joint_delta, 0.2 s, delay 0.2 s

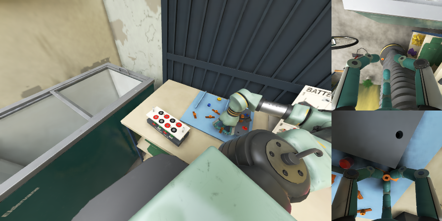R joints 105 118 -121 124 -135 95 59, 177 -537 831, 0 0 -100, -20 98 0, 17, tips 0 -17 132, 14 8 132, -14 8 132. L joints 130 63 -117 119 -106 110 -18, 391 329 1064, -1 0 -100, 83 -56 -1, 39, tips 0 28 147, 24 -14 147, -24 -14 147. Torso joints 357. Base. Head -37 47. Camera 86 -49 1391, 54 -41 -73, -60 -80 0

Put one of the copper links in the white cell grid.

R473497600527518581463494t500502499i497498498m503498498 L501500500500500501499499t500500500i500500500m500500500 B500500500 E501500
